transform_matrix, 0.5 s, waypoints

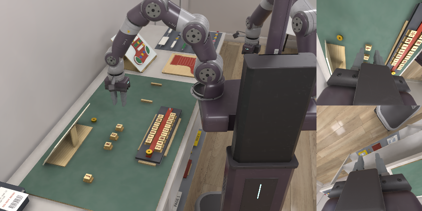R 438 -62 134, 1 0 -100, -83 55 0, 36. L 130 553 138, 1 -1 -100, -28 -96 0, 31. Base. Camera -1040 358 991, 80 2 -60, 1 -100 -2
right matrix: -0.551 -0.834 0.006 0.438 -0.834 0.551 0.001 -0.062 -0.004 -0.004 -1.000 0.134; gripper: 0.036
left matrix: 0.959 -0.283 0.006 0.130 -0.283 -0.959 -0.006 0.553 0.008 0.004 -1.000 0.138; gripper: 0.031
base: 0.000 0.000 0.000

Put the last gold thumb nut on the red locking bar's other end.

right matrix: -0.550 -0.835 0.005 0.438 -0.835 0.550 0.000 -0.062 -0.003 -0.004 -1.000 0.134
left matrix: 0.959 -0.283 0.008 0.129 -0.283 -0.959 -0.006 0.553 0.010 0.003 -1.000 0.138
base: 0.011 0.010 -0.101
